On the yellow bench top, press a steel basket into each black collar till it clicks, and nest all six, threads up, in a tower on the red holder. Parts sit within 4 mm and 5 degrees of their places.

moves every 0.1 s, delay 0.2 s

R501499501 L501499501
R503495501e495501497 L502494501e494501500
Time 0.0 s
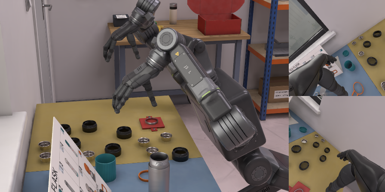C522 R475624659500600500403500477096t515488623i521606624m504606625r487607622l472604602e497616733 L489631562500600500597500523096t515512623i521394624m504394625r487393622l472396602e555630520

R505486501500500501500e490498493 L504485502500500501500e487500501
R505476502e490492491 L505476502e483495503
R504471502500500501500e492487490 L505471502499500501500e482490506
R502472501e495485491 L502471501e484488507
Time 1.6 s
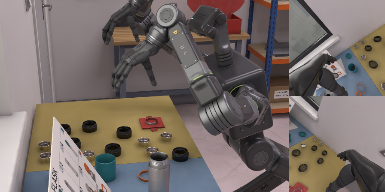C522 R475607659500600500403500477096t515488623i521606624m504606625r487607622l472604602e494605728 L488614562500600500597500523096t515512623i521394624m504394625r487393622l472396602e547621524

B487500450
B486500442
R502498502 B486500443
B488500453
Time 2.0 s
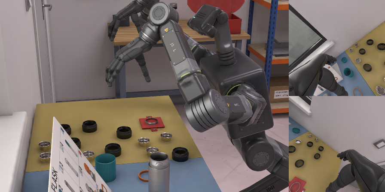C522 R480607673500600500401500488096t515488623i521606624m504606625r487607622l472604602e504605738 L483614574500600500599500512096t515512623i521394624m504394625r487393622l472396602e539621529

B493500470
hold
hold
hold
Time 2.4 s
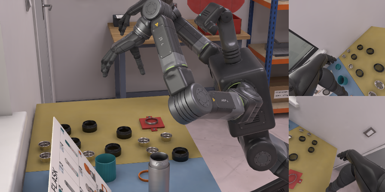C522 R488607687500600500400500500096t515488623i521606624m504606625r487607622l472604602e522605750 L479614589500600500600500500096t515512623i521394624m504394625r487393622l472396602e527621539

hold
hold
hold
hold
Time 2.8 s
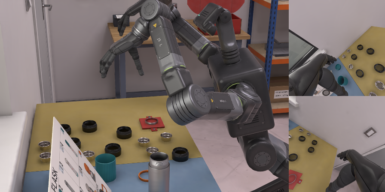C522 R488607687500600500400500499096t515488623i521606624m504606625r487607622l472604602e522605750 L479614589500600500600500500096t515512623i521394624m504394625r487393622l472396602e527621539

hold
hold
Lr500504501
Li501500500m501500500r500524499l501512505
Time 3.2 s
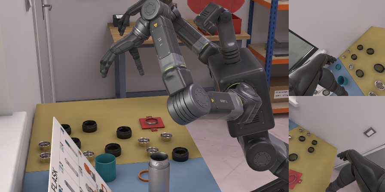C522 R487607687500600500400500499096t515488623i521606624m504606625r487607622l472604602e522605750 L479614589500600500600500501096t515512623i521394624m504394625r487393622l472396602e527621539

Li502500500m502500500r501558481l504543504
Lr502560455l507563481
Li502500500r503539449l506551456
Ll503523456
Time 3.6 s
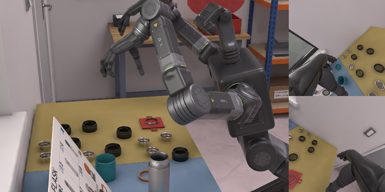C522 R488607687500600500400500500096t515488623i521606624m504606625r487607622l472604602e522605750 L479614589500600500600500501096t515512623i523395624m506394625r488449604l476438606e527621539

Lr501501488
Ll500500494
Lr500499496l500499497
L501501502499502501500
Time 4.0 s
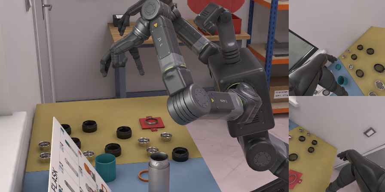C522 R488607687500600500400500500096t515488623i521606624m504606625r487607622l472604602e522605750 L479614589500600500600500501096t515512623i524395624m506394625r490460570l479462562e527621539

L499505506498505501500r500500498l501500498e503499498
L498512510496508502500r500500499l501500499e505499496
L497519514494512503500e508500493
L498527518493517503500e512498491
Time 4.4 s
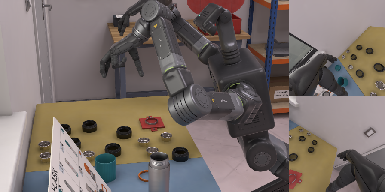C522 R488607687500600500400500500096t515488623i521606624m504606625r487607622l472604602e522605750 L478617591499600497600501494096t515512623i524395624m506394625r490460566l479461560e528621538

L500535520493520501500e513501489
L503543522494522500500e515501488
L507549522496524499500e517502487
L513552521499524498500e519503486
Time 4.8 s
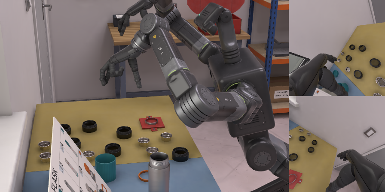C522 R488607687500600500400500500096t515488623i521606624m504606625r487607622l472604602e522605750 L477631598494599487595501467096t515512623i524395624m506394625r490460566l479461560e533621534

L519553520501523497500e518503488
L523551519504521496500e518504488
L526546517506519495500e516505490
L525538515507516495500e514506490
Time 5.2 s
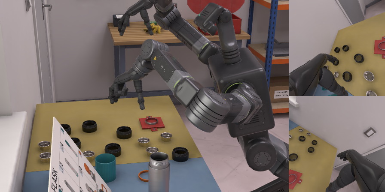C522 R488607687500600500400500500096t515488623i521606624m504606625r487607622l472604602e522605750 L482651606494599488581498442096t515512623i524395624m506394625r490460566l479461560e539621530

L523529512506512496500e510506493
L518520509505508497500e508503495
L512512506504505498500
hold
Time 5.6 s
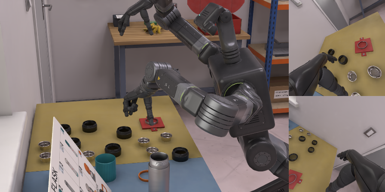C522 R488607687500600500400500499096t515488623i521606624m504606625r487607622l472604602e522605750 L492666612499600497567499426096t515512623i524395624m506394625r490460566l479461560e545623526

L502500501
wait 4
L502498501
hold
hold
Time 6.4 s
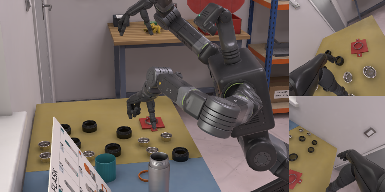C522 R488607687500600500400500499096t515488623i521606624m504606625r487607622l472604602e522605750 L494668613500600500565500424096t515512623i524395624m506394625r490460566l479461560e546624525

hold
L501501500t500496501i500507501m500504500
L501503500t500490501i500513501m500510500
L502506500t500489501i500514501m500512500
L502508501t500488500i500511500m500512500
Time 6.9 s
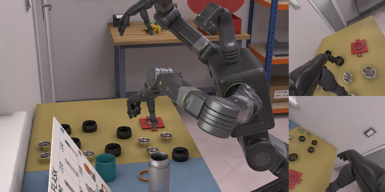C522 R488607687500600500400500499096t515488623i521606624m504606625r487607622l472604602e522605750 L494668613500600500565500424096t515511623i524396625m506395625r490460566l479461560e546624525

L502511501t500488500i500511500m500512500
L501513500t500488500i500504500m500512500
L501515500t500494500i500504500m500505500
L501516500t500499500i500501500m501500500
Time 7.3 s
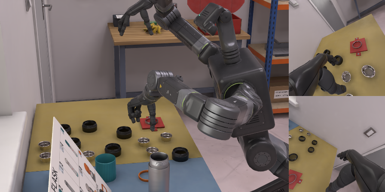C522 R488607687500600500400500500096t515488623i521606624m504606625r487607622l472604602e522605750 L495672613500600500565500424070t515497624i524413626m506410625r490460566l479461560e546626525

L501516501t500492500i500506500m500503500r500500499l500500499
L501516501t500498500i500501500m500502500r499500500l499500500e498503500
L501516500t500492500i500503500m500504500l500500499e499502500
L501514500t500502500i500499500m500501500r500500501l500500501
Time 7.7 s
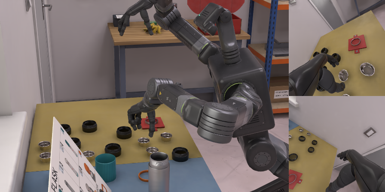C522 R488607687500600500400500500096t515488623i521606624m504606625r487607622l472604602e522605750 L495680613500600500565500424055t515488624i524419626m506416625r490460565l479461559e545628524

L501512501
L501510501m500499500
L501508500
L501505500
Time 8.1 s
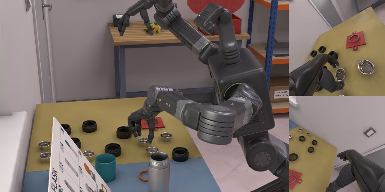C522 R488607687500600500400500500096t515488623i521606624m504606625r487607622l472604602e522605750 L495685613500600500565500424053t515487624i524419626m506418625r490460566l479461560e545629524

L501503501
hold
hold
L501498500
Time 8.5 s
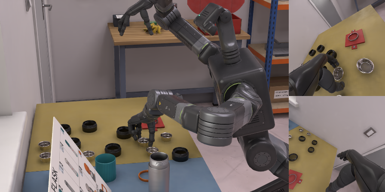C522 R488607687500600500400500500096t515488623i521606624m504606625r487607622l472604602e522605750 L495688613500600500565500424055t515488624i524418626m506417625r490460566l479461560e544631524

Lt500497500i500503500m500503500
Lt500491500i500508500m500508500
Lt500488500i500512500m500512500
Lt500496500i500502500m500502500r500500499l500500499
Li500502500m500501500r500500499
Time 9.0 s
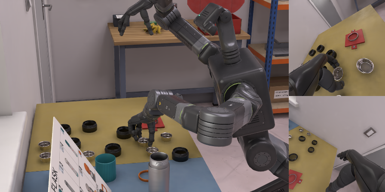C522 R488607687500600500400500499096t515488623i521606624m504606625r487607622l472604602e522605750 L495688613500600500565500424045t515483624i524423626m506422625r490460566l479461560e544631524

Lt500498499i500503499m500502499
Lt500490498i499508498m500507498r500500498l501500498
Lt501484497i499510498m500509498r500500497l501500497
L500498501t501483497m500508498
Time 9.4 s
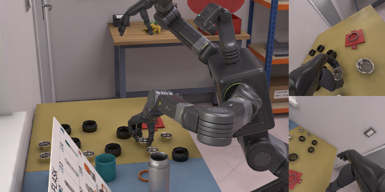C522 R488607687500600500400500499096t515488623i521606624m504606625r487607622l472604602e522605750 L495688613500600500565500424038t515480624i524428625m506426625r490460565l478461559e544631524

L496492505500502500500r500500497l501499497
L491484511500505500500i499509498m500508498r500500497
L481477520500509500500l500499498
L472474528500513501500r500500497l500500498
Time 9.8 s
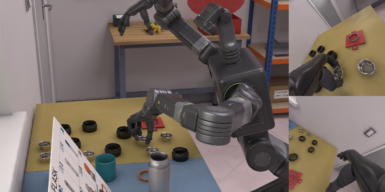C522 R488607687500600500400500499096t515488623i521606624m504606625r487607622l472604602e522605750 L493686614500600500563500423035t515478624i524429625m506428625r490460562l479460555e543630525

L468480533500515500500
L469488533501515500500r500499497l500499498e464492531
L477498525501511500500
L486504515501507501500
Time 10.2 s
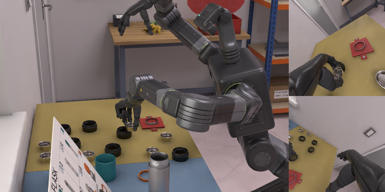C522 R487607687500600500400500500096t515488623i521606624m504606625r487607622l472604602e522605750 L480678627501600500546499411034t515479624i524430625m506428625r490460558l479460553e528624537

L494508506500503501500t502484496r499499499l500499499
L498507501
hold
Lr500499499
